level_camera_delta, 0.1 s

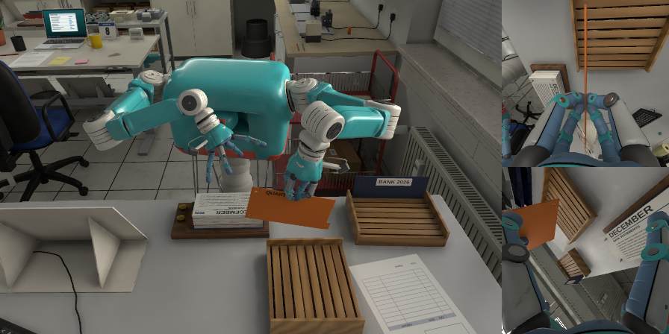R -51 596 857, 55 77 -34, 12 33 94, 126, tips 0 -95 107, 95 0 109, 0 95 109, -93 0 110. L 92 584 710, -23 97 6, 66 20 -72, 2, tips 0 8 122, 7 0 122, 0 -7 123, -8 0 123. Base. Camera 1583, -1 57 82, 100 2 0

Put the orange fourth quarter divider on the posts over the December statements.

R504497497493490494500t500499500i500500500m500500500r499500499 L497500515493531507498t500491495i487500492m500515491r514500492 B500500500
